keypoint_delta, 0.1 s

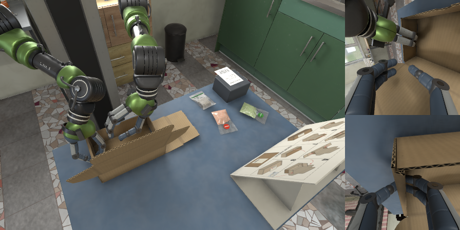R -241 603 312, 23 91 -34, 87 -3 50, 3, tips 0 -11 143, 12 9 144, -12 9 144. L -149 489 334, -63 60 -50, 62 77 16, 24, tips 0 21 145, 12 -20 147, -12 -20 147. Base. Camera 640, 2 77 64, 100 -3 0

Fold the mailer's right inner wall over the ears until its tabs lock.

R499505499505500504497500500t500518491i500489495m500483491 L445505454503504502497497500t500500500i500500500m500500500
